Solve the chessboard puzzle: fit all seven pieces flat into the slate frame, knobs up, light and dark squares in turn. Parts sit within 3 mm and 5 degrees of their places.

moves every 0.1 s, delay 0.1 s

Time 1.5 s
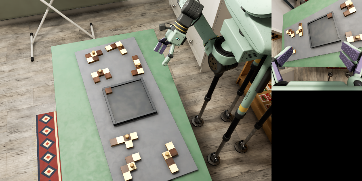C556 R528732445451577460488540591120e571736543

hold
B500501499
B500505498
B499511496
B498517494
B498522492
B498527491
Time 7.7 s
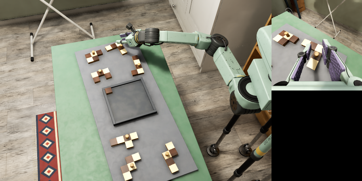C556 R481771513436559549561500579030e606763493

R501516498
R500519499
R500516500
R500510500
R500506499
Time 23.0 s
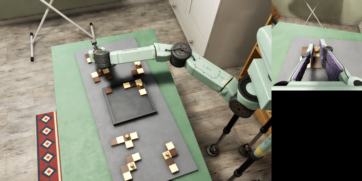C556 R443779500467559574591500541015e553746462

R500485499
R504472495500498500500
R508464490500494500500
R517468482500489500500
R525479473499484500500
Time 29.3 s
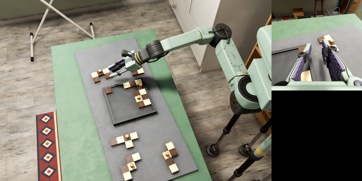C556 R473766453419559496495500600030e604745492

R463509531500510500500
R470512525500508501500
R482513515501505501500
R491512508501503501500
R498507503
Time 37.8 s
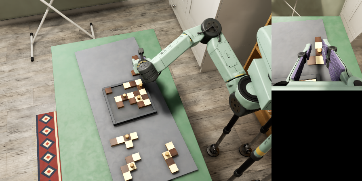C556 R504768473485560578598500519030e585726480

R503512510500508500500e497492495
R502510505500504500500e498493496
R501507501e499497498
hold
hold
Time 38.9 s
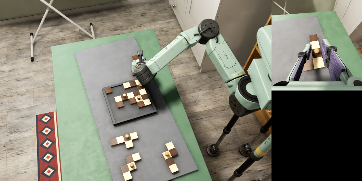C556 R505777477493561579600500508030e583726479

R500505500
R500502500
hold
R500500500500500500470
hold
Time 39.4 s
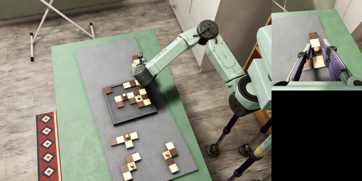C556 R505779477493561579600500508030e582727479

hold
hold
hold
hold
hold
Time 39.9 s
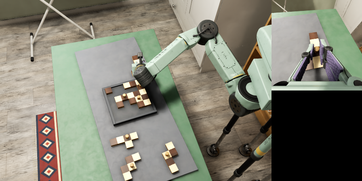C556 R505779477493561579600500508015e582727479

hold
R500493500
R500484500
R499470498500497500500
R498462496500493500500
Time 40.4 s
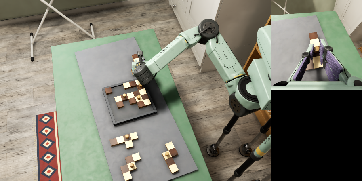C556 R505775477493561579600500509014e583725479

R496468492500487500500
R495482490500483500500
R494493489500481500500
R494498488500480500500
R494500488500480500500e519509512
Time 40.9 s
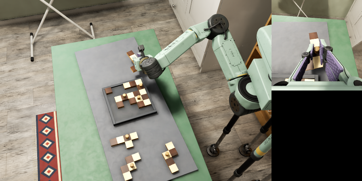C556 R502763472472561574593500536014e591719479

R494501489500480500500e517522516
R493500489500480500500e518523516
R493500489500480501500e520516512
R494500488500480501500
R494500489500480500500
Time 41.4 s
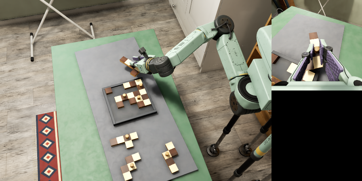C556 R499763466447560559574500567014e601726486

R494500489500480500500
R493500489500480500500
R493500489500480500500
R494500489499480500500
R494500489499480500500
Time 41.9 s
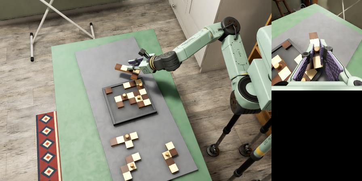C556 R495763460429561536545499589014e611733490

R494500489500480500500
R493500489500480500500
R493500490500480501500
R493500490500480501500
R493500490500481500500
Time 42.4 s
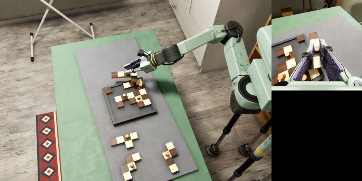C556 R492763455421561511514500599014e617741492

R493500489500481500500e501510502
R493500488499480500500e500505501
R493500489499480500500e496508501
R493499489500480500500
R492500489500480500500
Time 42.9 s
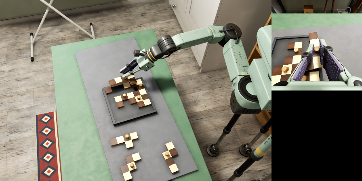C556 R488763448423561479474500597014e617746493

R492500489500480500500
R493500489500480500500
R493500489500480501500
R492500489500480501500
R492501489501481500500
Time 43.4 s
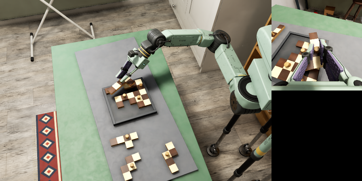C556 R484763443435560453441500581014e607757493

R492500488501480500500
R492500488500481500500
R492500489500481500500
R492500489500480500500
R492500488500480500500
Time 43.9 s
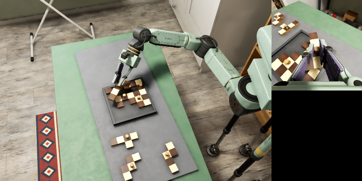C556 R480763437454560435418500558014e590761489

R492500488500481500500
R492500488500481500500
R492500488501481500500
R492500488501481500500
R491500488500480500500
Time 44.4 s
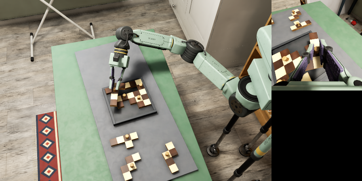C556 R475763430483560422402500521014e572759479

R491502489500482500500
R493505489500483500500
R495512491501487500500
R496518493501491500500
R498517497501495500500
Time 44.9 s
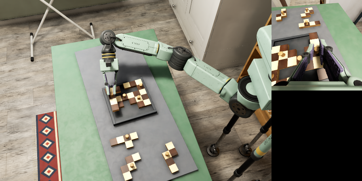C556 R471767425507560421400500492014e554754464

R499512499
R500505500
R500502500500500500500
hold
hold
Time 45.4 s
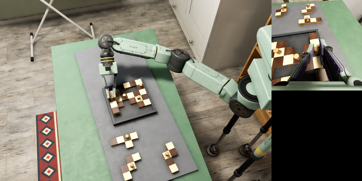C556 R471771424509561421401500488014e552756462

R499500501
R499502502
R499504502
R500505501
R500506500
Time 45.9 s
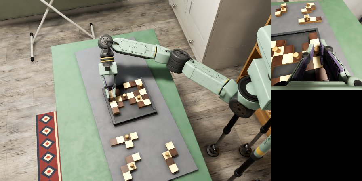C556 R471772425509561421401500488014e552756461

R500507500
R500507500
R500506500
R500504500
R500502500
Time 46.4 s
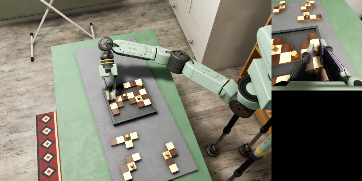C556 R471775425509561421401500488014e552758462

hold
hold
R500501500500500500510
R500501500500500500509
hold
hold
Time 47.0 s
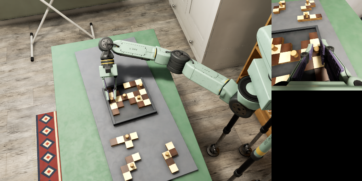C556 R471776425509561421401500488023e552759462

hold
hold
R500493500
R501486498
R504479487501498500500
R508477474501495500506
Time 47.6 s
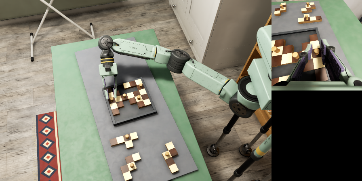C556 R471772424509561421401500488024e552757462

R512482460502493501500
R515491451502492501500
R516498448502492500500
R515499447502491500500
R515500447502491501500
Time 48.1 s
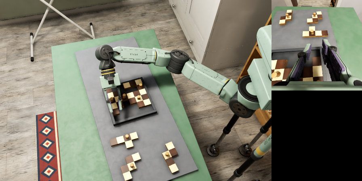C556 R478766401519564426403500475030e551756460

R516500447502491501500
R517500447502491500500e490497484
R516499447502491501500
R516500447502492501500
R516500447501492501500
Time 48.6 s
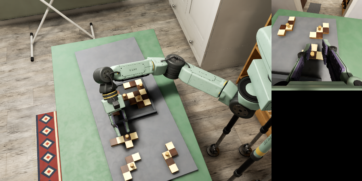C556 R486766373530568433409500459030e545755452

R516503447501491501500
R515505451502492501500
R514509458502493501500
R511512466501495501500
R506512479500497501500
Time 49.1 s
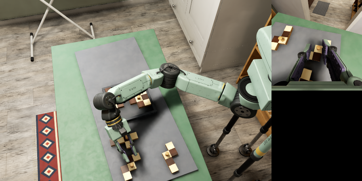C556 R494769347538570440416500446030e538755438

R503510491
R501506497
R500502500500500500500
hold
hold
R499507501
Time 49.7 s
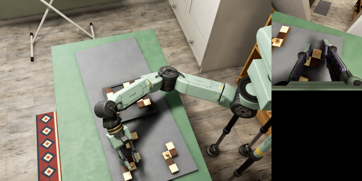C556 R495772343539571441417500445030e537756435

R498514502
R498516502
R499513501
R500509500
R500505500
